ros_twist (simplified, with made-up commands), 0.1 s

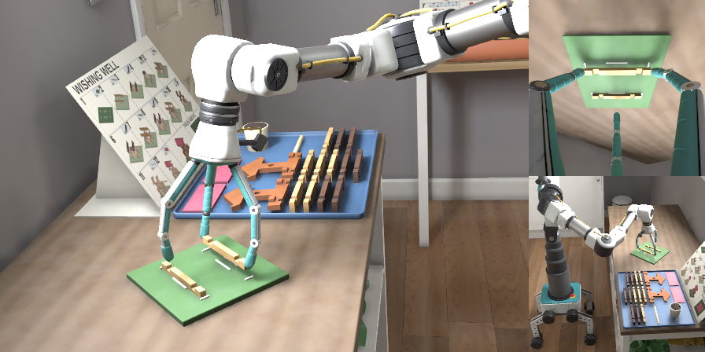R 638 -113 852, 19 18 -97, -28 95 13, 129, tips 0 -75 200, 66 39 200, -53 30 201. Base. Camera 310 850 1383, 21 -90 -38, -98 -18 -10

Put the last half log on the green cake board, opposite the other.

twist: {linear: {x: 0.003, y: -0.012, z: -0.011}, angular: {x: -0.12, y: 0.13, z: -0.09}}
gripper: {position: 0.114}
thumb: {thumb_x: 0.000, thumb_y: 0.000, thumb_z: 0.000}
index: {index_x: 0.000, index_y: 0.000, index_z: 0.000}
middle: {middle_x: 0.000, middle_y: 0.000, middle_z: 0.000}
cmd_vel: {linear: {x: 0.000, y: 0.000}, angular: {z: 0.00}}
